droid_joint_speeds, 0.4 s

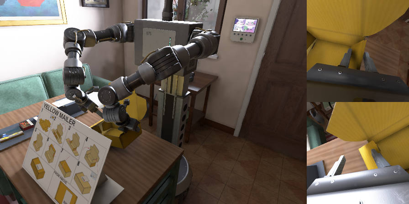R joints 90 11 -124 73 -71 42 -21, 457 -159 102, -57 6 -82, 16 99 -4, 79. L joints 88 1 -127 67 -67 51 -18, 441 89 97, -65 -9 -75, -16 99 1, 36. Torso joints 816. Base. Camera 997 585 629, -73 -51 -46, -58 81 4

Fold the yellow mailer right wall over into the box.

[0.14, 0.68, 0.36, 0.54, 0.09, -0.80, 1.05, 0.03, -0.14, 1.00, 0.78, 0.81, 0.11, -0.66, 1.18, 0.67, 0.001, 0.000, 0.000, 0.000]
